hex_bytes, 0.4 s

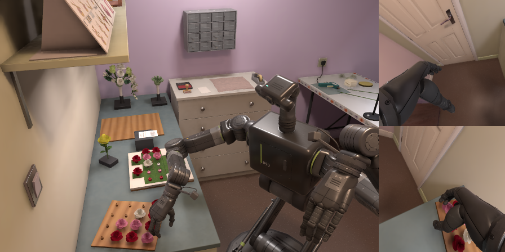R -121 894 811, 0 100 0, -71 0 -71, 53, tips 15 13 124, 24 80 125, 6 81 125, -10 40 66, -22 39 59. L 302 554 521, 0 100 0, 74 0 67, 96, tips 15 12 123, 21 -106 124, 4 -106 125, -13 -107 122, -28 -104 102. Base. Camera 973, -1 48 88, 100 3 0

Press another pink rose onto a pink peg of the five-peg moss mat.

64B9C380B80080080072D800800800800800800800800800800800800800800800800800800800800800000800800800800800800800800800800800800800800800800800800
